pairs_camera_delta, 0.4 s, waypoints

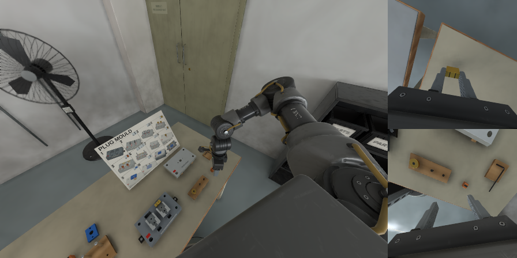R 117 211 704, 0 72 69, 6 -69 72, 70. L -780 534 472, 0 72 69, 46 -61 64, 31. Base. Camera 770, 0 -72 -69

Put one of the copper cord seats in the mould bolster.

R: position x=+0 y=+2 z=+56 rotation rx=+0.1 ry=-25.0 rz=-23.6 grip=-36 | L: position x=+103 y=-35 z=+15 rotation rx=+0.0 ry=+1.7 rz=+1.4 grip=-31 | base forward=+0 left=+0 turn_left=+0.0
